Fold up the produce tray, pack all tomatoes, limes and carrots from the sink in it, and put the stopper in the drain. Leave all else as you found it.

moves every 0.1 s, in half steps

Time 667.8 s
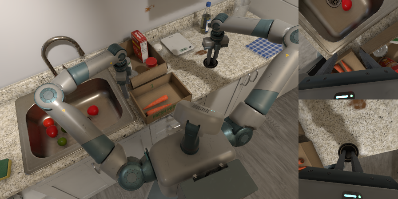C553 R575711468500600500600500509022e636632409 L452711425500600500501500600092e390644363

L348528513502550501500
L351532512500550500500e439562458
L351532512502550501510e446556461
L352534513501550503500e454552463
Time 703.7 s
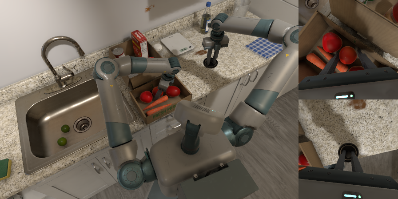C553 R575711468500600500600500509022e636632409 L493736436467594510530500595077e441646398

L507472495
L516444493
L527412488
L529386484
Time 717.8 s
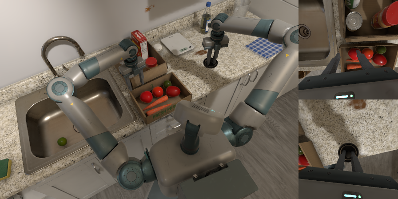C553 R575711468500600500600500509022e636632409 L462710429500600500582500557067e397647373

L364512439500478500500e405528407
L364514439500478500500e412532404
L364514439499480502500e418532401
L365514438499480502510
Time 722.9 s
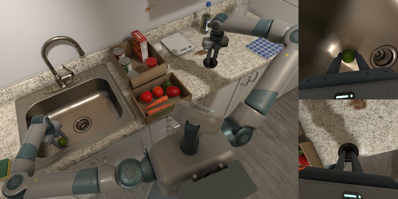C553 R575711468500600500600500509022e636632410 L342775378500600500530500595052e358693296

L501450498
L500412500
L503382499
L503362499
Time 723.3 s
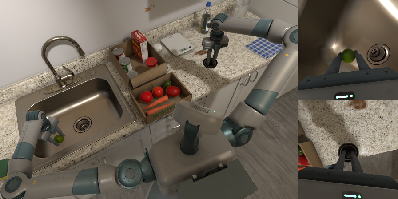C553 R575711468500600500600500509022e636632410 L342761378500600500530500595052e358691294

L503352499e502462508
L504350500
L512350502
L531358506500502500500
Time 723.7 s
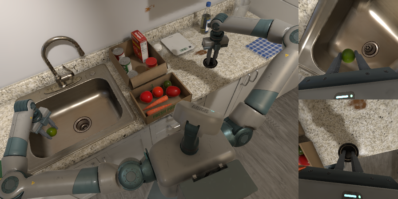C553 R575711468500600500600500509022e636632410 L342738379500600500530500595052e358686295

L556368511498504499500
L587394517497508501500
L611420524497510501500
L628444529500512500500e504462537
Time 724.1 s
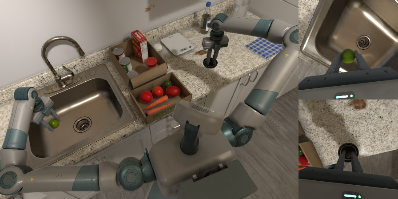C553 R575711468500600500600500509022e636632410 L356722382500600499534501594052e359680300

L637460529500512500500e505462540
L644468531501512498500e507458545
L645472532501512498500e509456553
L645474532499512497500
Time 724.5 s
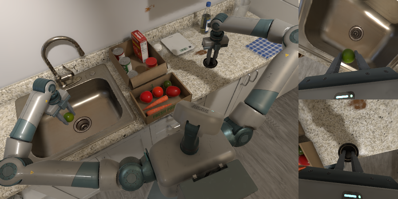C553 R575711468500600500600500509022e636632410 L378716387499600500540500592052e360674306

L647474533499512497500
L647476533499512497500
L647476533501512498500e524444580
L647478533501512498500e528442585
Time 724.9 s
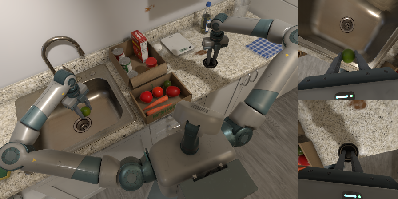C553 R575711468500600500600500509022e636632409 L401713392499600500546501589052e362666317

L645478532501512498500e535438589
L645480532499512497500e541440594
L647480533499512497500e548440598
L647480533499512497500e555442602
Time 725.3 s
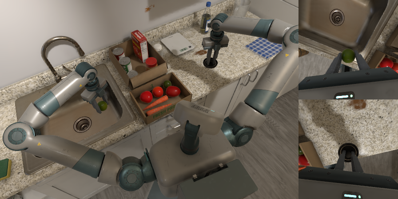C553 R575711468500600500600500509022e636632410 L424709397499600499552501585052e369656332

L647482533501512498500e563442604
L647482533501512498500e570444604
L647484533501512498500e577446603
L645484532501512498500e584450603
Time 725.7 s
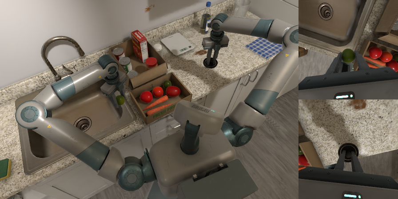C553 R575711468500600500600500509022e636632409 L447707403499600499558501582052e380646348

L645486532501512498500e591454600
L645486532501512498500e597456596
L645486532501512498500e603462595
L645486532499512497500e607466591
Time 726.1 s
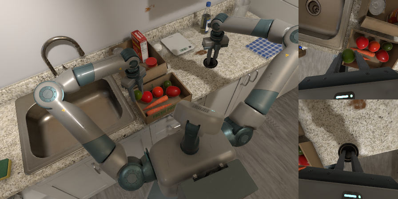C553 R575711468500600500600500509022e636632409 L467705407499600500562501578052e395638364

L644488531501512498500e612472586
L644490531501512498500e617476582
L644490531501512498500e621480575
L644490531501512498500e624486570
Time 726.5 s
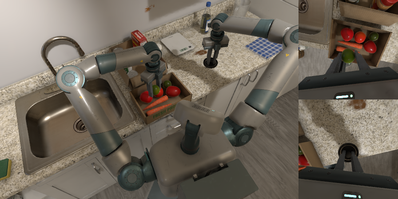C553 R575711468500600500600500509022e636632409 L491703413499600499567501574052e414633377

L644494531501512498500e627492565
L639506530501512498500e623502563
L629526527501512498500e615512561
L597564520e586530555
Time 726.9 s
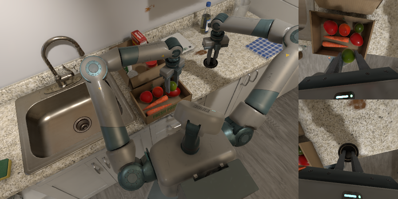C553 R575711468500600500600500509022e636632409 L516705418499600499573501569052e435632387

L563600510501506498500e556544552
L533620503e527554545
L516622495e516554541
L511608488
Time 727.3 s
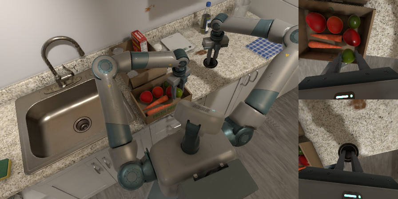C553 R575711468500600500600500509022e636632409 L522723419500600499574501568052e442639395

L511592488
L509574489
L504556493
L500534496
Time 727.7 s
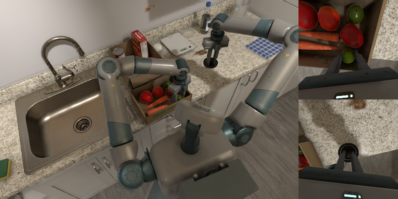C553 R575711468500600500600500509022e636632409 L523736418500600499574501567052e444645399

hold
hold
hold
hold
hold
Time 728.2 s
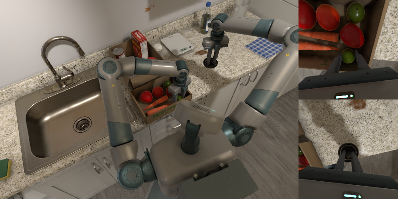C553 R575711468500600500600500509022e636632409 L524737418500600499574500567052e444646399

L498500496
L495500497
hold
hold
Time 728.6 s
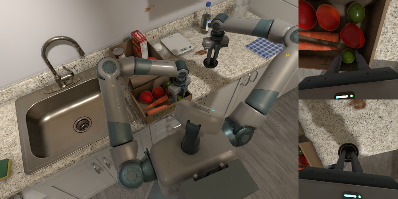C553 R575711468500600500600500509022e636632409 L523737418500600499574500567052e443646399

hold
hold
L498500496500500500510
hold
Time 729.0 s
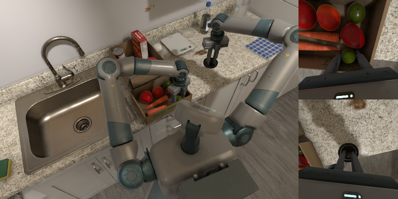C553 R575711468500600500600500509022e636632409 L523737418500600499574500567062e443646399

hold
hold
R499492497
R499482497 L499496497
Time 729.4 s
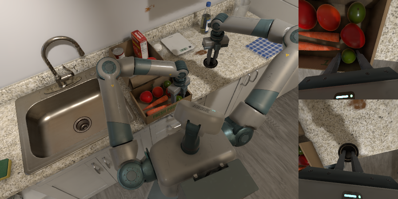C553 R575711468500600500600500509022e636632409 L523737418500600499574500567062e443646399

R499470497 L499484497
R498462496 L499464497
R498458496 L499432497e499468481
R499456497 L499398497
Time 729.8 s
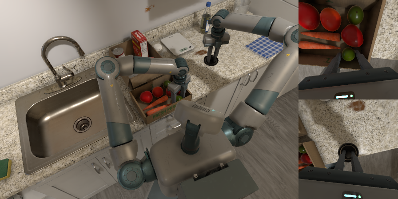C553 R575706468500600500600500509022e636630408 L523733418500600499574500567062e443644398

R499456497 L495372497
R500458496 L490358494
R499458497 L467366488e474446453
R498460496 L437382478
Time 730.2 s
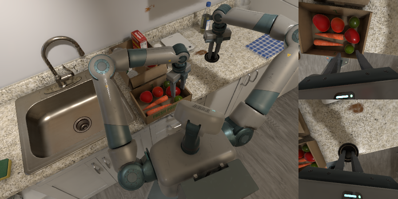C553 R576699468500600500600500509022e635628407 L521710417500600499574500567062e441635392

R498468496 L404412466500500500508
L381442458
L379470459
R499496497 L396486464e409504453
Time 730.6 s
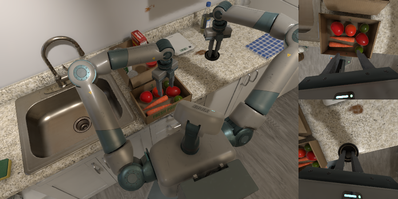C553 R575696468500600500600500509022e634627406 L503700412501600500574500567070e425631382

L427492475
L460496485
hold
hold
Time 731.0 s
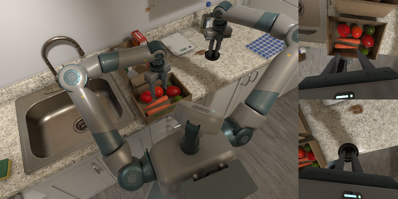C553 R575696468500600500600500509022e634627406 L496700410500600500574500567070e417632378

hold
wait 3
R498496496
hold
R495496497
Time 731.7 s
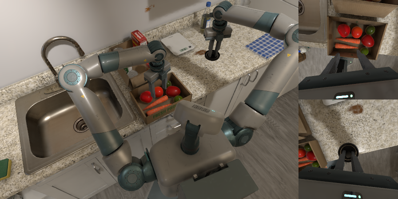C553 R575696468500600500600500509022e634627406 L496700410500600499574500567070e417632378

hold
hold
hold
hold
B500501502
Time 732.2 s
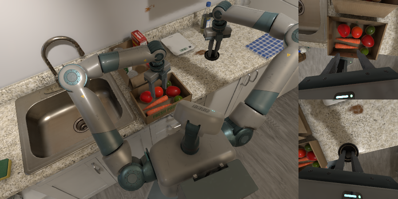C553 R575696468500600500600500509022e634627406 L496700410500600499574500567070e417632378

B501505510
B502511520
L493498496 B503518532
B504524542
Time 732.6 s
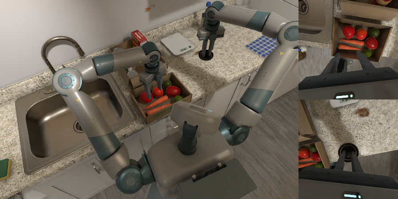C553 R567696469500600500599500512022e624627411 L490700408500600499571501570070e410632371

B505529552
B505533560
B505537567
B505540573
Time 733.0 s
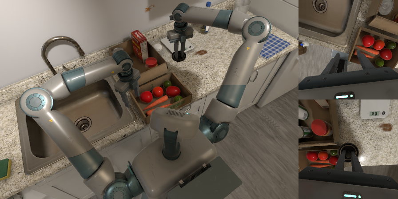C553 R522696470500600500595500530022e593627423 L458700396500600499557501582070e388632347

B505543578
B505545581
R500496496 B506546582
B506545583
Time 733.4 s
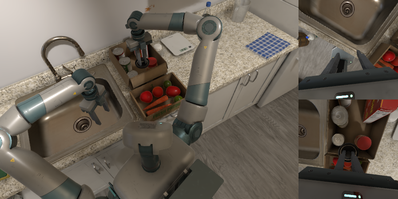C553 R474696462500600500587500549022e547627430 L426700376500600499540500592070e365632309

B505544581
B505543578
B505540573
B505537568
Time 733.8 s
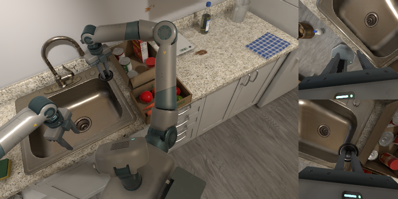C553 R423696441500600500574500568022e503627427 L396700346501600500517500599070e353631268

B504533560
B504528552
B504523542
B503517532
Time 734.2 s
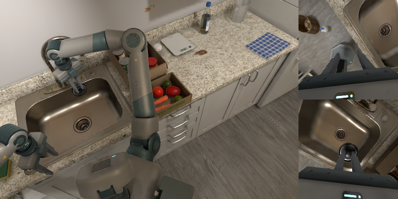C553 R387696416500600500560499580022e473627419 L378700318501600500499500600070e350631239

B502511521
B501505510
hold
hold
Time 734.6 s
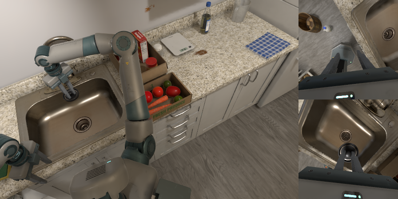C553 R380696410500600500557500582022e466627416 L375700312501600500495500600070e349631231

hold
hold
hold
R497514501
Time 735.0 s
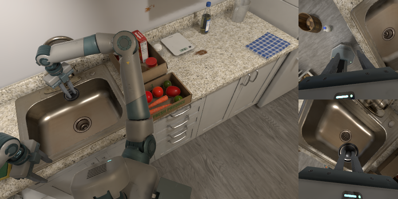C553 R381696411500600500557500582022e466627416 L375700313501600500495500600070e349632231

R492534509
R484566521
R475590527
R471608532
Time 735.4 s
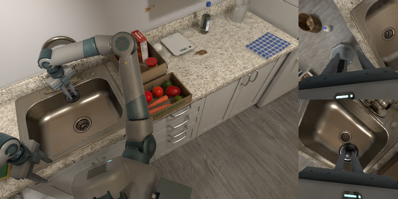C553 R379702413500600500557500582022e463630419 L375700313501600500495500600070e349632232

R468616532
R471622532
R473624528
R477626524
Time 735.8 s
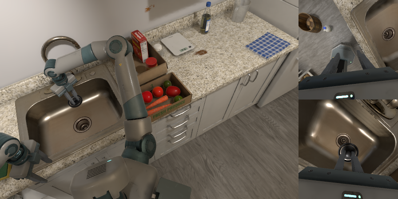C553 R373724419501600500557500582022e456637423 L375700313501600500495500600070e349631231

R483628518
R489628512
R493622508
R496602502
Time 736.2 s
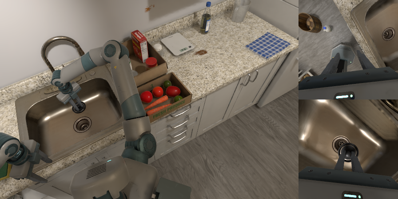C553 R371742422501600500557500582022e449645426 L375700313501600500495500600070e349631231

R500578500
R501546498
hold
hold
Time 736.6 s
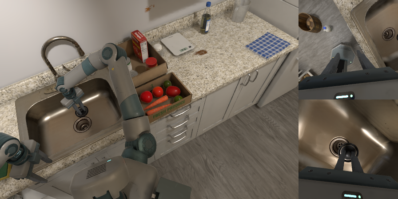C553 R370755422500600500557500582022e447649428 L375700313501600500495500600070e349631231

hold
hold
R495508484
R491520467
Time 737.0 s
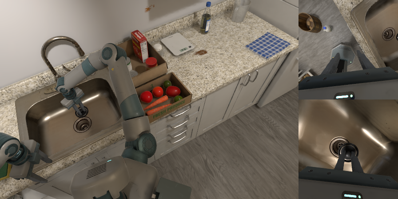C553 R370756422500600500557500582022e446649428 L375700313501600500495500600070e349631231

R482542446
R476562433
R479576440
R485582457
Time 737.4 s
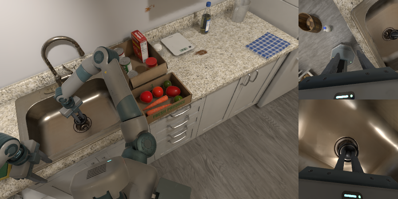C553 R366766412501600501557499582022e437651425 L375700312501600500495500600070e349631231

R494570478
R500554488
R501536494
R502526497
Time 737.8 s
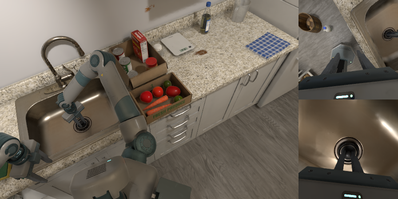C553 R366776411500600500557500582022e432655425 L375700313501600500495500600070e350631232

R501520498
R501518498
hold
R502516497
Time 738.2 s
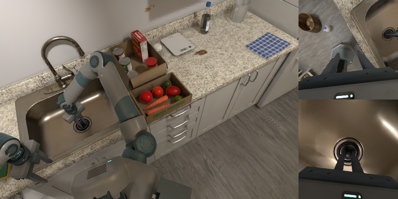C553 R366777411500600500557500582022e431656425 L375700313500600500495500600070e349631232

hold
hold
hold
R503512495
R503520495
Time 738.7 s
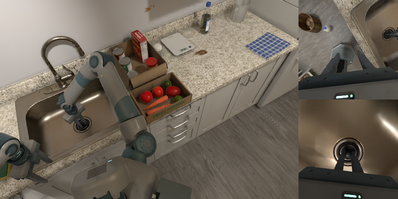C553 R366778411499600501557500582022e431656425 L375700313501600500495500600070e349632232

R502526497
R502530497
R502534497
R502540497
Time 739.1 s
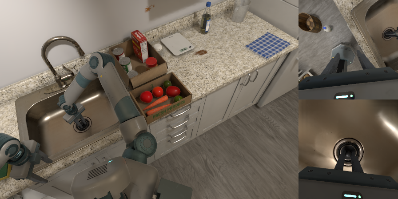C553 R366779411500600500557500582022e430657425 L376699312500600500495500600070e349631232

hold
hold
hold
R504530498
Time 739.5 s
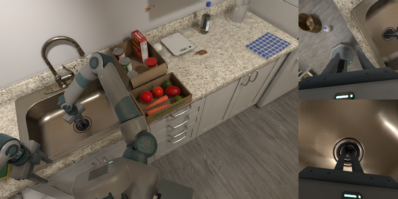C553 R366779411500600500557500582022e430658425 L376700312500600500495500600070e349632232

R504518498
R504506498
R503496495
R503494495
